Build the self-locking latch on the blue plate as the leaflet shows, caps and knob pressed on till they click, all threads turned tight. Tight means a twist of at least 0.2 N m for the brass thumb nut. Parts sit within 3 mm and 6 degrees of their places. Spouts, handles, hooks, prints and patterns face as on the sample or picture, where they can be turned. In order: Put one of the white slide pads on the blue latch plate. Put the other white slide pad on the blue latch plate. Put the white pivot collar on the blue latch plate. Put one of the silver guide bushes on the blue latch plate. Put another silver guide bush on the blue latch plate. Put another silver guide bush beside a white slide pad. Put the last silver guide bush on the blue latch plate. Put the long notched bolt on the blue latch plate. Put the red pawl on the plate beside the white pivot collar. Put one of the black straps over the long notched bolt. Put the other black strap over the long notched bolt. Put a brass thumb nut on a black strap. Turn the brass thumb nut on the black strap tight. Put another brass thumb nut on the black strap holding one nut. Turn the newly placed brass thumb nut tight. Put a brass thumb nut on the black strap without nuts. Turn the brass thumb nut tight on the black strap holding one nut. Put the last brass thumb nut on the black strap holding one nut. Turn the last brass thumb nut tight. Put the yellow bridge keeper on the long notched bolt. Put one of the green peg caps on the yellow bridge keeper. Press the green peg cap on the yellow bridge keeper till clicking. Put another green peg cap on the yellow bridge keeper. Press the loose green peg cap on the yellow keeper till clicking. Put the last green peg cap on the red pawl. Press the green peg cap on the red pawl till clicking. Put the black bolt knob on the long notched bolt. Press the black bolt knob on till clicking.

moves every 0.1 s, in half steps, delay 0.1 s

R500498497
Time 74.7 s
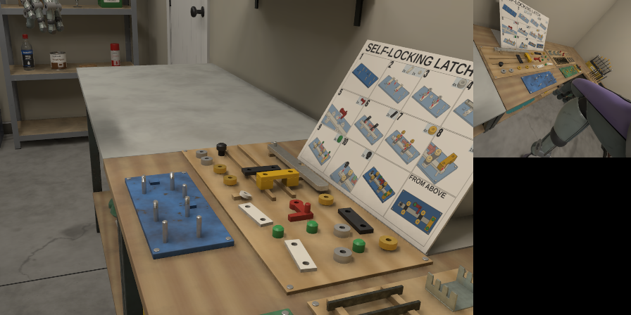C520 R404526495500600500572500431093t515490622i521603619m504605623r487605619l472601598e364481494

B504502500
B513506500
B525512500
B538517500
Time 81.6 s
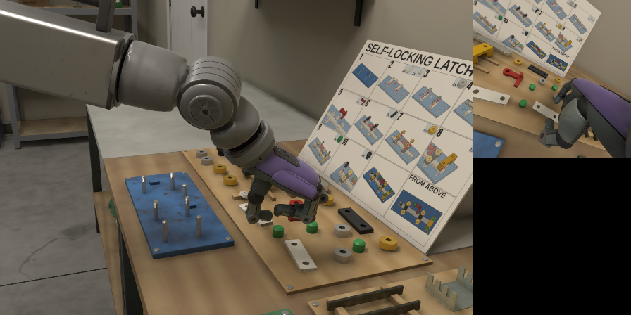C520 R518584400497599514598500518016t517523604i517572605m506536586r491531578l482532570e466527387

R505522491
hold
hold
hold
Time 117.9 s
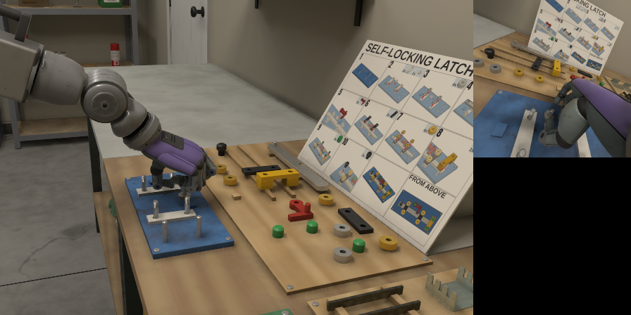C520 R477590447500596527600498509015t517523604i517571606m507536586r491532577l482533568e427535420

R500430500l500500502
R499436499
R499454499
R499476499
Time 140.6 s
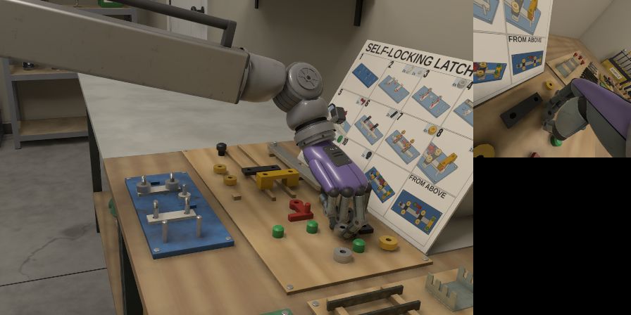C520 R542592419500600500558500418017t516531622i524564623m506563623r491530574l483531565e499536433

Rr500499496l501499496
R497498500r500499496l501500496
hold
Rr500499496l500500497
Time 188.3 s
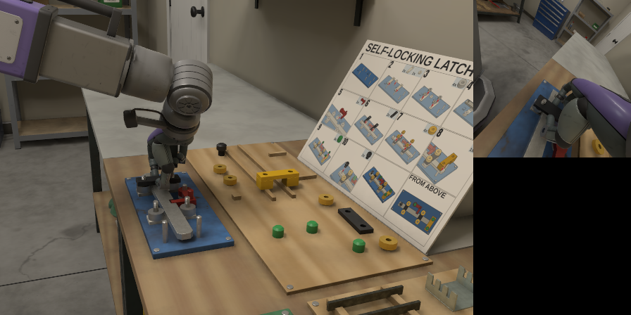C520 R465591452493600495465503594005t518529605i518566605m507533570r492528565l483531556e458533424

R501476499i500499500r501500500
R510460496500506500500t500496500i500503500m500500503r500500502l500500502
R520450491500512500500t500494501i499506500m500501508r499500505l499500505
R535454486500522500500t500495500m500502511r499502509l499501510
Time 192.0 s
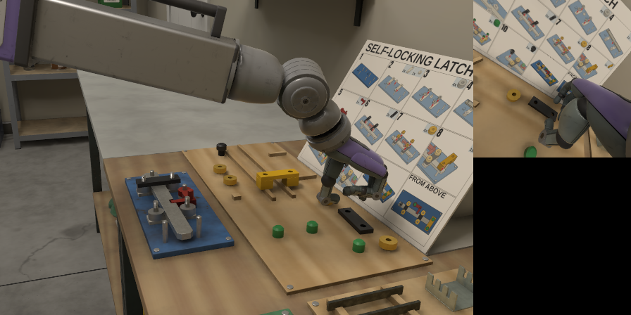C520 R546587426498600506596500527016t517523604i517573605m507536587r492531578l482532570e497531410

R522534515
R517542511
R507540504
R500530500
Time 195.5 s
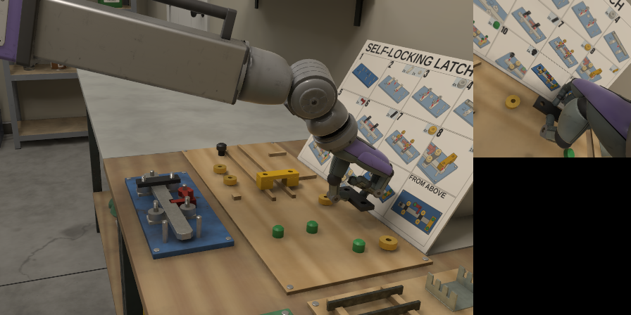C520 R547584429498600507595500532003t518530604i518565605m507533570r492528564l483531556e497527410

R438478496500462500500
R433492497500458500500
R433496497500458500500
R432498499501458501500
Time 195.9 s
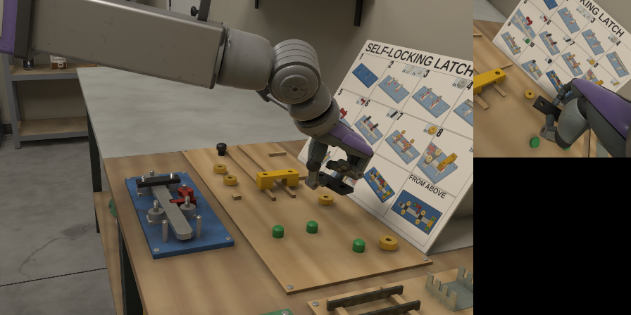C520 R537580428497600505585500552003t518530604i518565605m507533570r492528564l483531556e492525406

R433498497501458501500
R433498497501458501500
R432500499500456500500
R431498498499458501500
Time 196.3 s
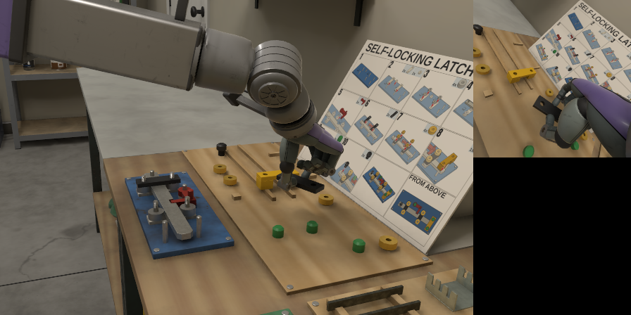C520 R522580428495600505565500576003t518530604i518565605m507533570r492528564l483531556e484525401

R433498497500458503500
R433498497500458503500
R433500497501458501500
R431500498500458500500
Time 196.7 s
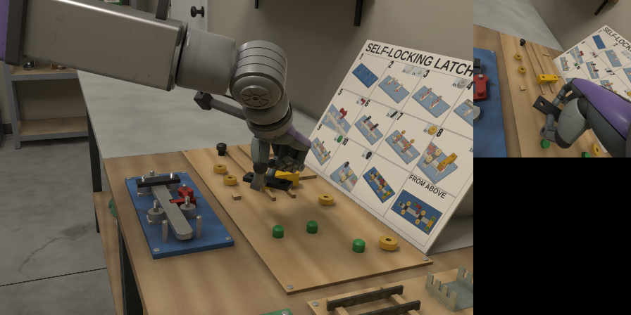C520 R511580428494600503544500590003t518530604i518565605m507533570r492528564l483531556e480524399

R431500498501458501500
R432500499500458503500
R432500499500458503500
R432500499499458501500
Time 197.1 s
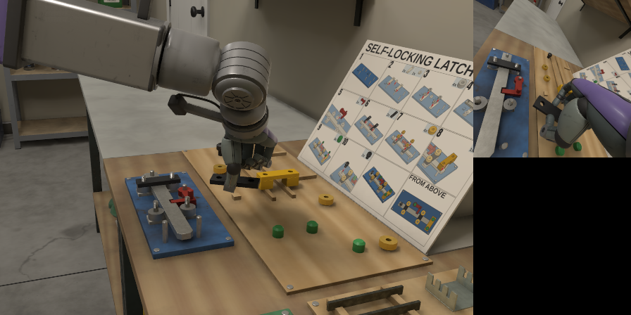C520 R497580428494600501514500599003t518530604i518565605m507533570r492528564l483531556e474524398

R431498498499458501500
R431500498499456501500
R433502497499458501500
R441506499500462503500
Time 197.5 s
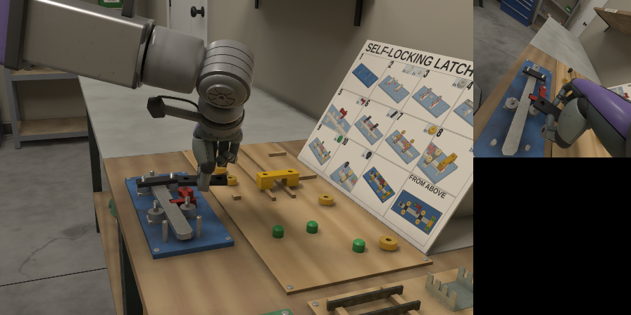C520 R483580427494600499486500599003t518530604i518565605m507533570r492528564l483531556e469524400

R449510498501468501500
R463516498500478500500
R477518498499486501500
R490512499
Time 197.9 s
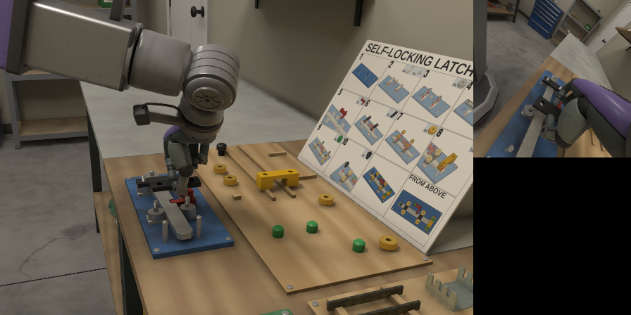C520 R475583427494600498467500595003t518530604i518565605m507533570r492528564l483531556e466527402

hold
R497498500
hold
hold
hold
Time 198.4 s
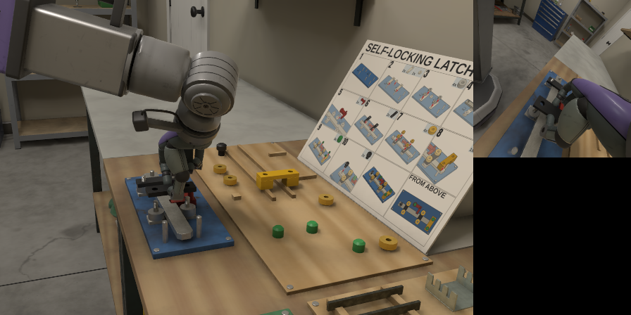C520 R474584427493600497466500594003t518530604i518565605m507533570r492528564l483531556e466527402

R499502499
R499506499496500502500
R499510499493500502500
R500510500
R500508500497500500500
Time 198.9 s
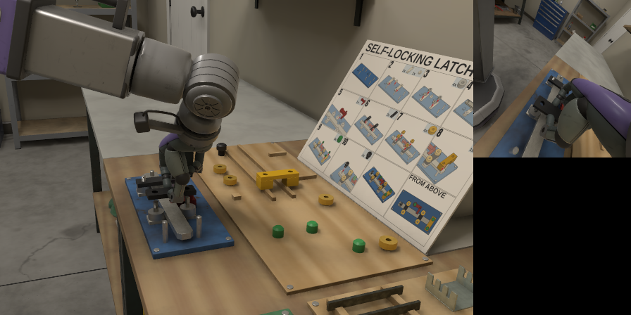C520 R474586427492600494466503594003t518530604i518565605m507533570r492528564l483531556e466529403

R499506499
R499508499
R499514499
R499520499
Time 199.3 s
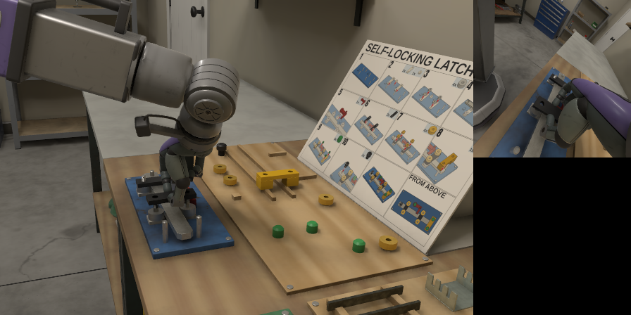C520 R474587427492599494466503594003t518530604i518565605m507533570r492528564l483531556e467530403

R499524499
R497516500
hold
hold
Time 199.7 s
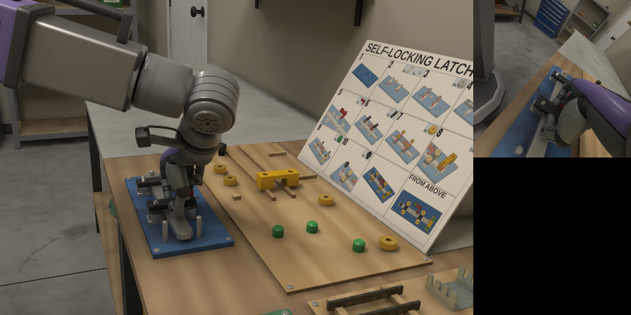C520 R474591427492600494466503594003t518530603i518565604m507533570r492528564l483531556e467533403

Rt500504499i500495498
Rt500501500i500498500
R499500499t500499500i500501500r500500501
Rr500500501
Rt500499500i500501500r500500499
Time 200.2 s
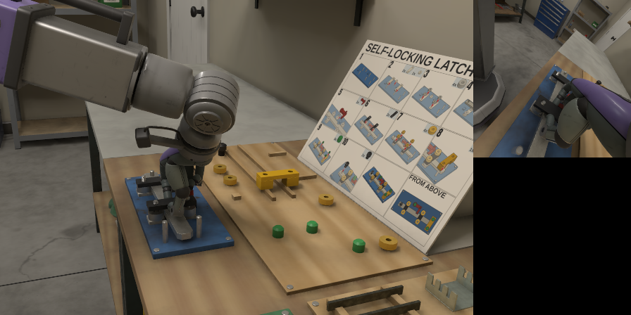C520 R474591427492599494466503594004t519530604i518565605m507533570r492528564l483531556e467533403

Rt500499500i500501500r500500499
Rt500496501i500503500
Rt499494500i499506500m500500505r500500503l500500503
Rm500501510l500500508
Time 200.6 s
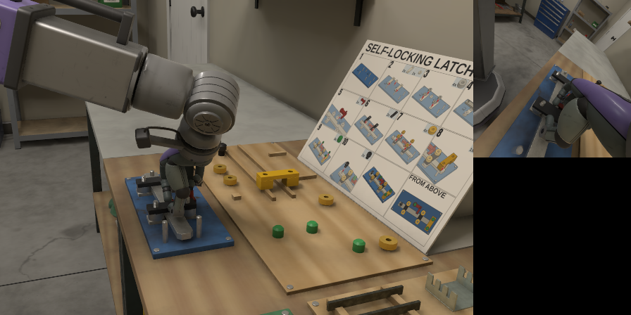C520 R474591427492599494466503594007t519528604i518567605m507533570r493528564l483530556e467533403

Rm500502511r499502509l500500507
Rt499499500m499503510r499501506l499501509
Rm499503507r499501504
Rm500502505r500501503l500501505
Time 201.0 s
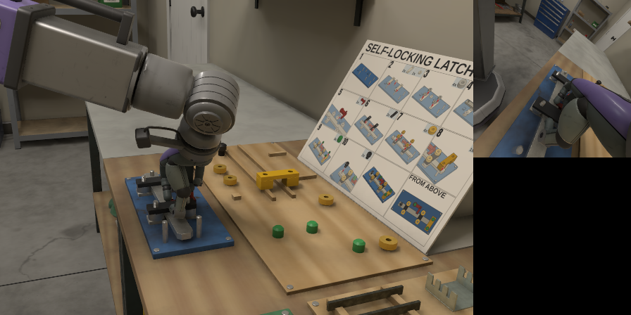C520 R474591427492599494466503594015t518523604i517572605m507534581r492529572l482530564e467533403

R500492500t500501500m500501504r500502505l500502505
R499480501t500503500i500497500m500500501r500501503l501501503
R497462500t500501500i500499500m500500501r499501502l500501503
R499440499t500501500
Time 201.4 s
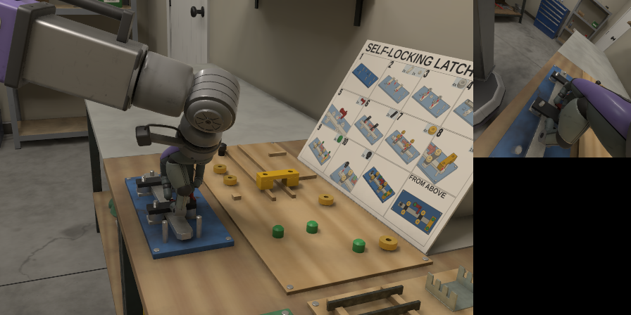C520 R474590427492599494466503594015t517524604i517572605m506536586r492531577l482532570e467532403

R499436499t500503499i500497499m500500499r500500498l501500499
R499446499t499500500i500499500m500501500r500500499l501500500
R499468499t500502499i500497499m500500499r500500498l501500499
R499486499t500499501i500501501m500500501r500500501l500501501
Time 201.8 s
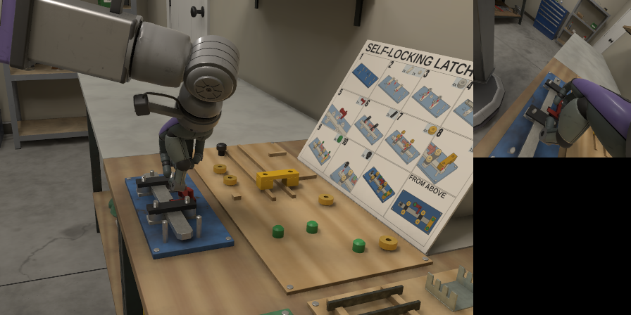C520 R474579427492600494466503594011t517526603i517570604m506536586r491531577l482532570e466523403

R499496499m500500501
Ri500501501
Rt500499500
hold
Rt501497503i500504505m499502504
Rt501489511i500515512m498512518
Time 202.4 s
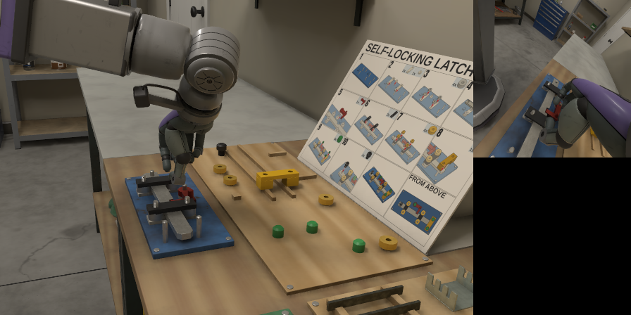C520 R474577427492599494466503594013t517525604i517571605m506536587r491531578l482533570e466521403

Rt499477517i502528513m498539534
Rt496472515i504530508m499560532
Rt497478508i505516503m501555519
Rt501486501i505504500m503530504
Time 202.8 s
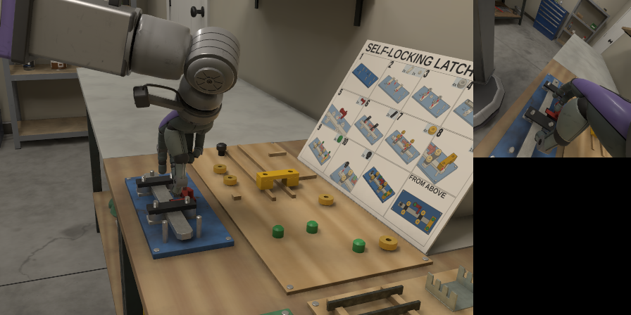C520 R474577427492599494466503594084t515497622i521602619m504590624r491531578l482533570e466521403

Rt502493500i503501500m502515499
Rm501507499
Rt498498500i500501500
Rt498502500m500498500
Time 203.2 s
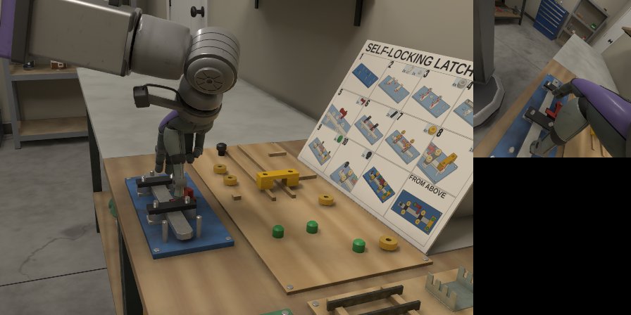C520 R474577427492599494466503594093t516490622i524603619m506605623r491531578l482533570e466521403

R508498497500502500500t499506499i500496501m500493500
R520498494500508500500t500509500i500494502m500490500
R542498488501516499500t500510500i500491503m500489500
R562498481501524499500t500511500m500489500
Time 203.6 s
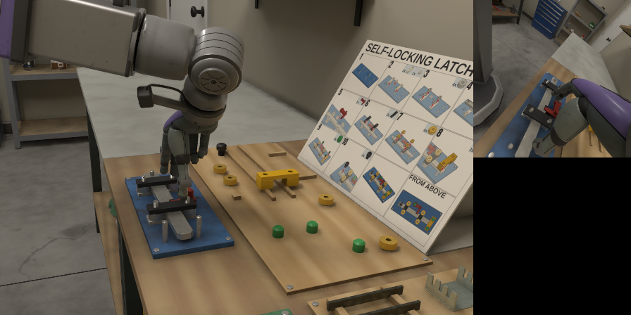C520 R477577426492599494469503595085t515497622i523598621m506597623r491531578l482533570e468521403

R584498475503530497500t499511500i500493502m500488500
R598498469501536496500t500510500i500492501m500488500
R605498468501540496500t500509500i500490501m500488500
R605498468501540496500i500489500m500489500
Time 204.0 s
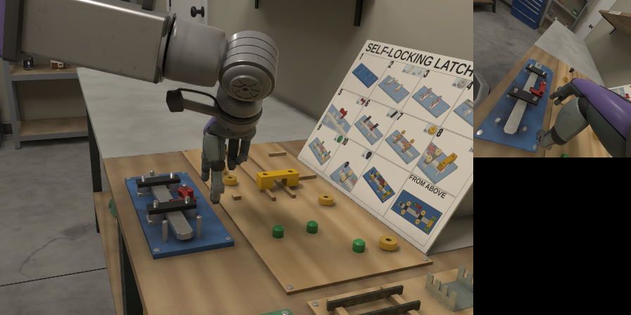C520 R496577421492600497493502600058t515511622i523586623m506581623r491531578l482533570e481522395

R604500469501540496500t500505500i500489500m500495500
R607500469500540494500t500505500i500490500m500495500
R605498470500540494500t500506500i500496500
R605498470500540494500t500507500i500496500
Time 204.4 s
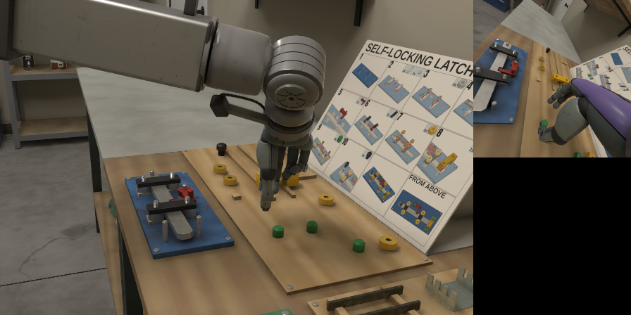C520 R514577416494600499516502599043t515517622i523575623m506574623r491531578l482533570e490522390

R607498469500542494500t500500499m500497499r500500499l501500500
R607498469498542493500t500497500m500499500
R607498469498540493500t500499500
R603500471498540493500t500504500m500501500l500500501
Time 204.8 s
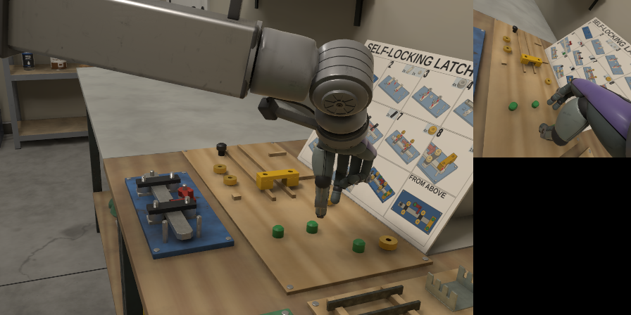C520 R535577410496600500542501591039t515518622i523573623m506571623r492531578l482533570e503523385

R591506474500536494500t500505499i500497499m500499499l500500501
R576512478500530494500t500502500i500499500m500501500
R549518486498520496500t500501500m500499500
R527518492t500505499i500498500m500498500r500500499l501500499
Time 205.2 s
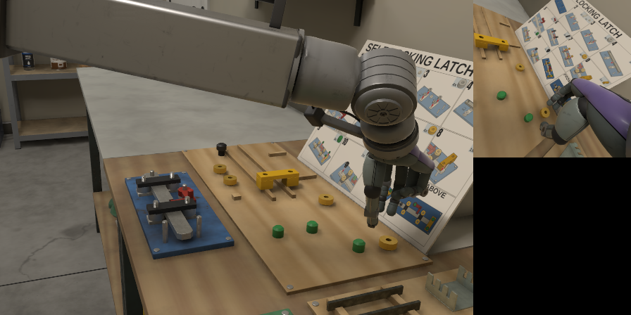C520 R554580405499600501562500578035t515522622i523571623m506572623r492531578l482532570e515525382

R508510497499504499500t500510498i500495500m500495499r500499496l501499496
Rt500501500i500501500m500501500r499500500l500500501
Rr500500501
Rl500501502
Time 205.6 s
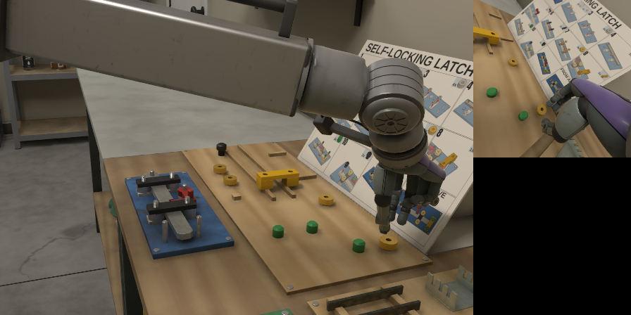C520 R555582404499600500564500577029t515526621i523571623m506570622r491531577l481532570e516526382

Rt500497501l501501501
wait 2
R502504510
R505514518
R509532525500500497500
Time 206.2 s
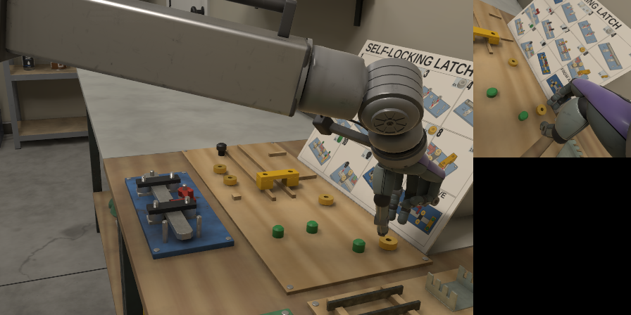C520 R556582405499600500564500577034t515523622i523572623m506572623r492531578l482533570e516528384

R508546524
R505546515
R500534506t500503500i500499500m500499500
R497518500t500506500i500495500m500496500
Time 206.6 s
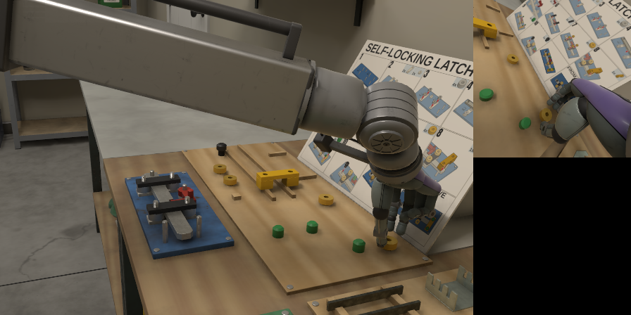C520 R557591409500600500564500577034t515523622i523572623m506572623r492531578l482533570e518535386

R497506500t500509500i500492500m500492500
Rt500505500i500490500m500490501
Rt500505500i500495500m500496501
Rt500502499i500499500m500500499
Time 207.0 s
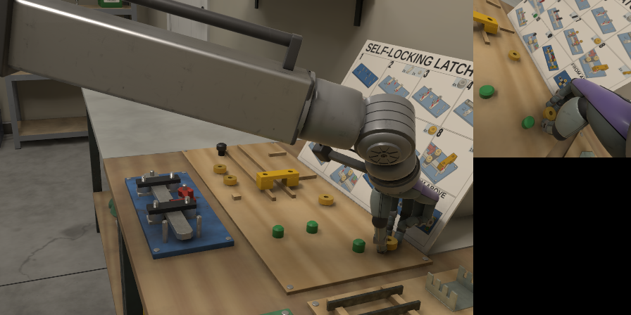C520 R557592409500600500564500577021t515528623i523564623m506565623r492531578l482533570e518536387

Rt500508497i500499499m500499498r500500498l500500499
R499500499t501512496i500496499m500496497r500499496l501499496
Rt501513496i499495499m500494498
Rt501507498i499496499m500495498r500499496l502499496
